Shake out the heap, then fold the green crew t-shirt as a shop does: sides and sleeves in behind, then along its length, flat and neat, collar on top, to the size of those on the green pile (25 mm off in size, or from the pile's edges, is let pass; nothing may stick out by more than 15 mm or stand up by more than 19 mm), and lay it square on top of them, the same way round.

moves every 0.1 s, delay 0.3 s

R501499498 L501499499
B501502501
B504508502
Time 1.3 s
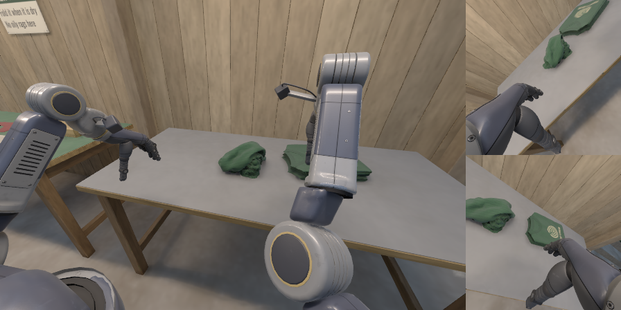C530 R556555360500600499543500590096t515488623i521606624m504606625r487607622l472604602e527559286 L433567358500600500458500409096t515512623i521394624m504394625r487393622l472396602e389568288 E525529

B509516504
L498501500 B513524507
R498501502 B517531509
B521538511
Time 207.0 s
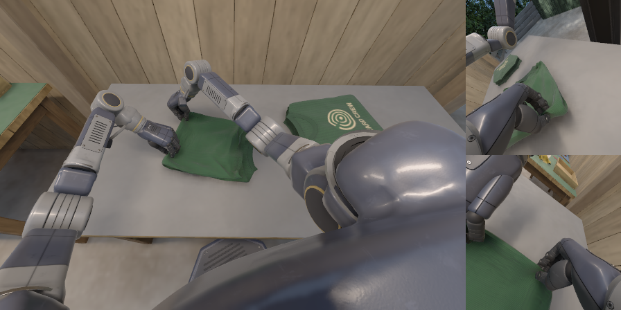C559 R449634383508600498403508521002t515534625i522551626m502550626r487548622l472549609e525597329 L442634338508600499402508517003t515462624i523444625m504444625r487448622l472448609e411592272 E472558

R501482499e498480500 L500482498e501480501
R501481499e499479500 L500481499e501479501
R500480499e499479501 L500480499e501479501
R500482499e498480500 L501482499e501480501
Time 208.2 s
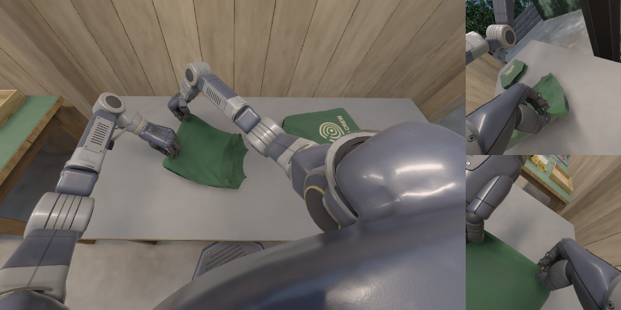C559 R449636383508600498403508521002t515534625i522551626m502550626r487548622l472549609e525598328 L442636338508600498402508517003t515462624i523444625m504444625r487448622l472448609e411593272 E472558

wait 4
R499496498 L500496498500499500500
R497493497 L498493497
R494489496501499501500 L496490495500498499500
R491486495501498502500 L495487495501497499500
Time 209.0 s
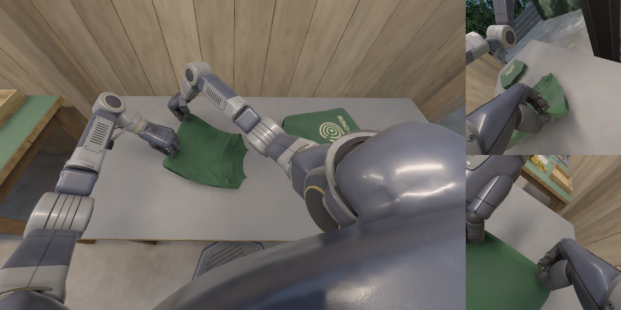C559 R449636383508600498403508521002t515534625i522551626m502550626r487548622l472549609e525598328 L442636338508600499402508517003t515462624i523444625m504444625r487448622l472448609e411593272 E472558

R489483494500497502500 L494485494500497499500
R489482494500497502500 L493483493500497499500
R489482494500498503500 L493481493500496498500
R488481494500498503500 L493482493500496498500
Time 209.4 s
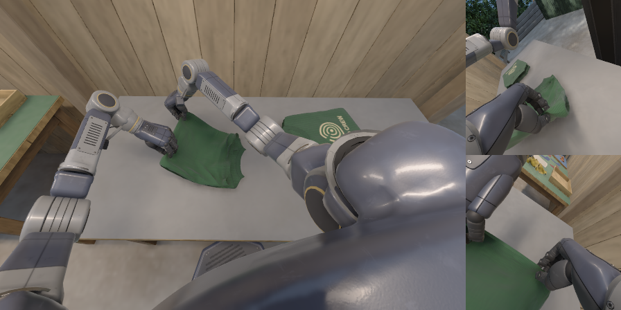C559 R446632381506600499402507520002t515534624i522551626m502551626r487548622l472549609e524597328 L441632337509600499401509514003t515462624i523444625m504444625r487448622l472448609e409593270 E472558

R488481493500498502500 L494482494500496499500
R489482493500498502500 L494482494500496499500
R489482494500497503500 L493481493500497499500
R489481494500497503500 L493482493500497499500
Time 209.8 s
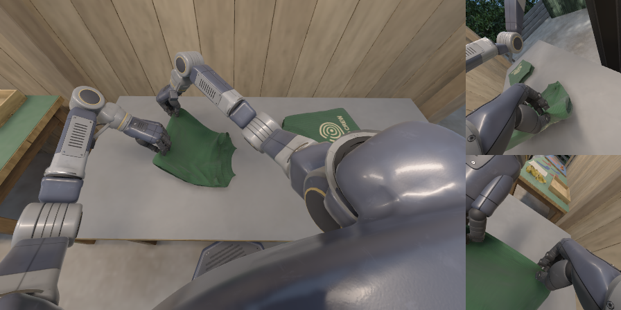C559 R441624379503600499401503516002t515534624i522551626m502551626r487548622l472549609e521594330 L438625335511599500401511508003t515462624i523444625m504444625r487448622l472448609e406594267 E472558

R489482493500498502500 L494482494500496499500
R489482494501498502500 L493482494500496498500
R489482494501497502500 L493482494500496498500e492494496
R488481494500497503500 L494482494500496499500e488491495
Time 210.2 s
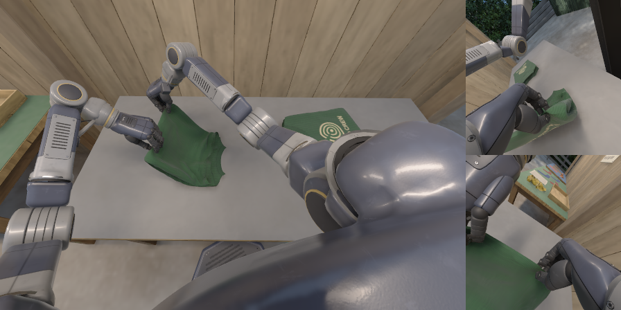C559 R435617377499600499401499512002t515534624i522551626m502551626r487548622l472549609e518590331 L435617332513599501401513503003t515462624i523444625m504444625r487448622l472448609e404593265 E472558

R489481493500498503500 L494482494500497499500e487489495
R489482493500498502500 L493482494500497499500e490491495
R489481494500497502500 L494481494500496499500e490490495
R489482494500497503500 L494482494500496498500e488489494
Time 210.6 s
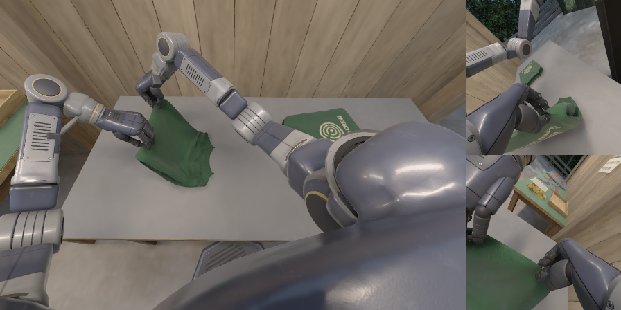C559 R430609375496600499400496509002t515534624i522551626m502551626r487548622l472549609e515587331 L432609330515599502401515497003t515462624i523444625m504444625r487448622l472448609e400592262 E472558

R489482493500498503500 L494482494500496498500e490491495
R489482493501498502500 L493482494500496499500e493492496
R490482494501498502500 L493482494500496499500e492490495
R490481493500497503500 L494482494500497499500e490488494
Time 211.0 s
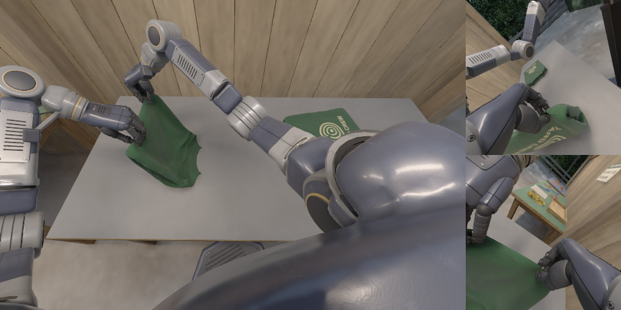C559 R424601372492600499400492505002t515534624i522551626m502551626r487548622l472549609e511582332 L428602328517598503402517491003t514462624i523444625m504444625r487448622l472448609e395587259 E472558

R489481493500497503500 L494482494500497499500e491489495
R489482494500498502500 L494482494500496498500e493492496
R489482493500498502500 L494481494500496498500
R490482493500498503500 L494481495500496499500
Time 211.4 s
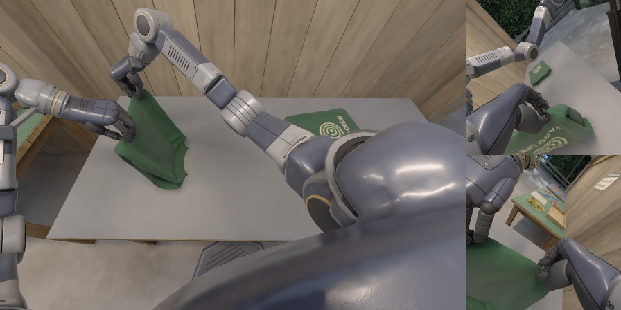C559 R419594370489599499401489501002t515534624i522551626m502551626r487548622l472549609e507578332 L425594326519598504403519486003t514462624i523444625m504444625r487448622l472448609e391584257 E472558

R490481493501498503500 L494481495500496499500e493489495
R490482493501497503500 L494482494500496499500e490485492
R490481494500497503500 L494482494500496499500e492487493
R490482494500498502500 L495483495500497499500e496491498
